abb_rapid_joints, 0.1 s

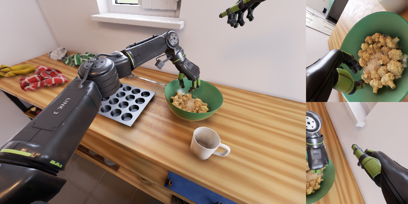R joints 121 17 -86 40 102 -84 -3, 622 -138 334, 0 -1 -100, 87 49 -1, 0, tips 64 96 80, 23 81 105, 5 84 111, -13 78 105, -32 69 91. L joints 97 7 -89 40 125 -75 -83, 614 -9 90, 24 -6 -97, 32 95 2, 23, tips 15 -28 125, 23 -66 125, 6 -66 125, -10 -40 66, -21 -39 59. Torso joints 281. Base. Head 15 42. Camera 105 20 436, 72 19 -67, 26 -97 0
T_ROB_R: MoveAbsJ [121.0,17.5,-86.1,40.3,101.9,-84.1,-2.6], vmax, fine, tool0;
T_ROB_R: g_MoveTo 0.0;
T_ROB_R: Set_thumb [64.3,96.0,79.9];
T_ROB_R: Set_index [22.9,80.7,105.2];
T_ROB_R: Set_middle [5.1,84.2,110.7];
T_ROB_R: Set_ring [-13.0,78.4,105.3];
T_ROB_R: Set_little [-31.9,68.9,90.8];
T_ROB_L: MoveAbsJ [96.6,7.2,-89.2,40.0,125.0,-75.1,-83.1], vmax, fine, tool0;
T_ROB_L: g_MoveTo 23.3;
T_ROB_L: Set_thumb [15.0,-27.6,124.8];
T_ROB_L: Set_index [23.3,-66.1,125.2];
T_ROB_L: Set_middle [6.3,-65.8,125.4];
T_ROB_L: Set_ring [-9.8,-40.3,65.9];
T_ROB_L: Set_little [-21.3,-38.5,59.2];
Set_torso [281.1];
Set_base [0.0,0.0,0.0];
Set_head [15.0,42.0];

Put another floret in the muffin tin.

T_ROB_R: Set_thumb [64.3,95.2,79.3];
T_ROB_R: Set_index [22.9,80.8,105.2];
T_ROB_R: Set_middle [5.1,84.4,110.8];
T_ROB_R: Set_ring [-13.0,78.6,105.3];
T_ROB_R: Set_little [-31.9,69.0,90.9];
T_ROB_L: MoveAbsJ [95.7,5.7,-88.9,37.6,124.6,-75.5,-85.1], vmax, fine, tool0;
T_ROB_L: g_MoveTo 23.6;
T_ROB_L: Set_thumb [15.2,-27.4,124.8];
T_ROB_L: Set_index [23.8,-66.5,125.5];
T_ROB_L: Set_middle [6.2,-65.7,125.4];
T_ROB_L: Set_ring [-9.9,-40.2,65.7];
T_ROB_L: Set_little [-20.5,-38.7,58.9];
Set_base [0.0,0.2,0.0];
Set_head [14.8,42.0];
